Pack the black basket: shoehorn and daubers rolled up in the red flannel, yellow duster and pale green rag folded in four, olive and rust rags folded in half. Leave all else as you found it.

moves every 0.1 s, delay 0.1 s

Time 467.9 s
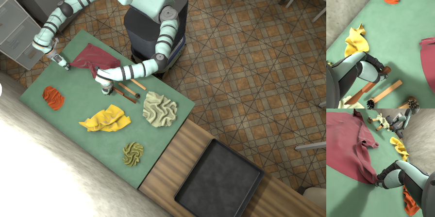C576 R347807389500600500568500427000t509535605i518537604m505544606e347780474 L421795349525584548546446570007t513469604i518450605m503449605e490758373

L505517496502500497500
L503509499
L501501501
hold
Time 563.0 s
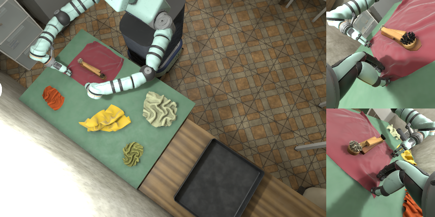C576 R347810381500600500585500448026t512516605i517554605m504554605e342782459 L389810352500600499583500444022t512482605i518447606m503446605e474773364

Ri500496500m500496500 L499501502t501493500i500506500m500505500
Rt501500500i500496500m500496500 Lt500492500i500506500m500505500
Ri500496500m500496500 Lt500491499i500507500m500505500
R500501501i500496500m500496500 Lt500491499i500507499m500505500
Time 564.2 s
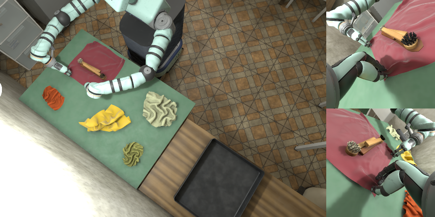C576 R348810380501600500586499448014t513517604i517548605m504540605e342782459 L388810352500600499583500444000t512468605i519459605m504461604e473773365

Rt503531489i499480491m501492495 L500498501
R500497502t504531487i498480490m501491495
R501491504499501501500m501491495 L504493502500499501500
R502486506498503501500t503526488i498482491m502492496 L507486503499498501500t506465480
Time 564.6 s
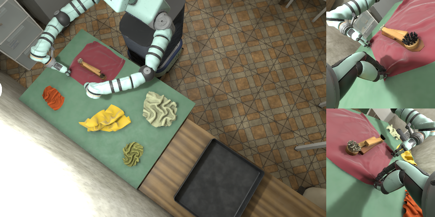C576 R347810380500600500585500448000t514530602i518541603m503537603e341781460 L388810352500600500583500444000t512468605i518459605m504462604e474773364

R503484508498503501500t503526487i498481490m501491495 L508483505498498501500
R504484509498503502500t503527487i497480490m501490495 L508484506497499502500
R503485508497503502500t503528485i497478489 L508486505497499502500
R503487508497502502500t503529485m501490494 L508487505497499502500
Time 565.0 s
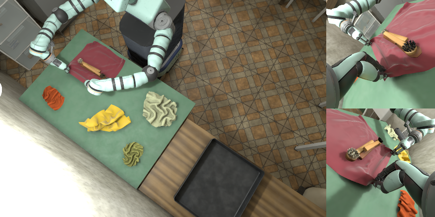C576 R348803383497600496583500444000t514530603i518541605m504536604e338780465 L391803354497600496584500446000t511467605i518459605m504461604e480769363

R502492506498502501500i497478488 L506492503e505495499
Rt504530485i497478487 L503497501
Rt504531484i497477486
hold
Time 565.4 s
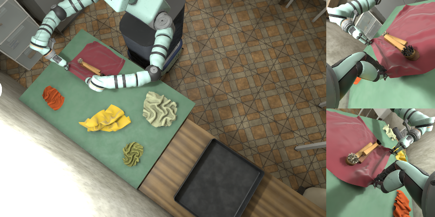C576 R349800385496600494582500442000t514530603i518541605m504537604e337780467 L392800355496600494585500447000t511467605i518459605m504461604e482767362

hold
hold
hold
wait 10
R504492507498502503500 L507493505497498501500
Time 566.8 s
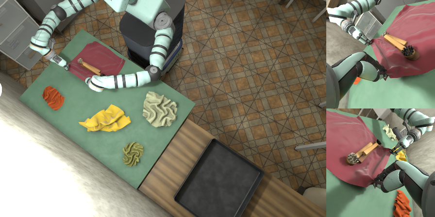C576 R349801385496600494582500442000t514531603i518541605m504537605e337780467 L392801355496600494585500447000t511467605i518459605m504461604e482767362

R508486513495504505500 L513486510494497503500
R510485518494505506500 L515484513492497504500
R511488519494505506500 L515488515493497504500
R511491519494504505500 L515492516493498504500
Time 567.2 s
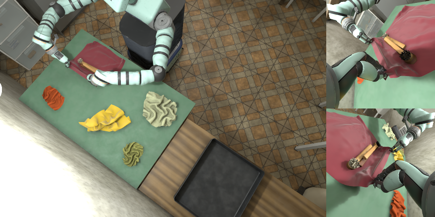C576 R353796390488598487578501438000t513531603i518541605m504537605e333779476 L396796360491598485587500450000t511466604i518459605m504460605e492764361

R512494519495503505500 L515494517493498504500
R513496520495503506500 L514496518493498503500
R513498520494503506500 L515499519493498503500
R512502520494503506500 L515502519492497503500
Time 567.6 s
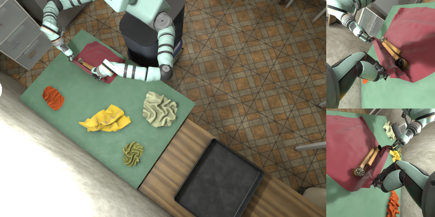C576 R358794398479595479575501434000t514531603i518541605m504537605e330779486 L402794367486595474588500453000t511466604i518459605m504460605e501762361

R511505519495503506500 L514505518492497504500
R511509518494503507500 L512509516492497504500
R511513516494504507500 L512513514491497503500
R509515514494504507500 L511516513491497503500
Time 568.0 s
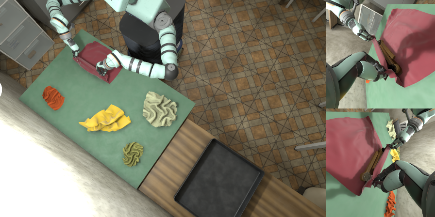C576 R363797405469590471571502430000t514531603i518542605m504537605e329781495 L407797374481590461590500457000t511466604i518459605m504460605e506762361

R507516512494504508500 L509517511491497504500
R505515509495503507500 L507515508492497503500
R503512507496502505500 L505512505494498502500
R501506504498502503500 L503506502
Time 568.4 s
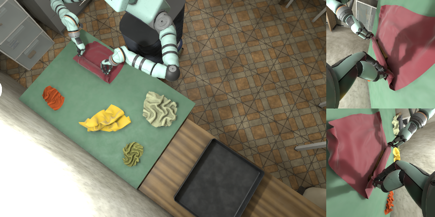C576 R366804409459584465568502426000t514531603i518542605m504537605e329785499 L410804379479584450592500461000t511466604i518459605m504460605e507766361

L502501500
L502500500499500500500
hold
hold
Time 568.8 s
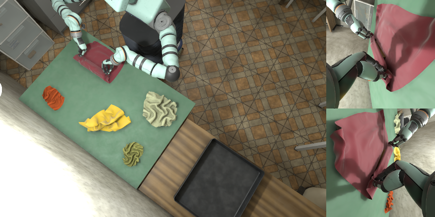C576 R367805409457583464567502426000t514531603i518542605m504537605e329785499 L410805379478583448592500461000t511466604i518459605m504460605e507766361

L501499499
hold
hold
hold
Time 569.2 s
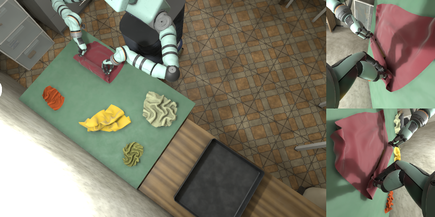C576 R367805409457583464567502426000t514531603i518542605m504537605e329785499 L410805379478583448592500461000t511466604i518459605m504460605e507766361

R500503503499500502500 L503502501498499501500
R501506505497500504500 L505506502496499501500
R501507506497500504500 L506507503496500501500
R501507506498501503500 L505507503496500501500
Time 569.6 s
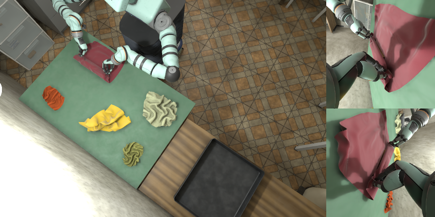C576 R367806411455581462567502426000t514531603i518542605m504537605e329787501 L411806380477581446592500461000t511466604i518459605m504460605e508768361

R500504504499501502500 L504504501497499501500
hold
R498500501500500501500
hold
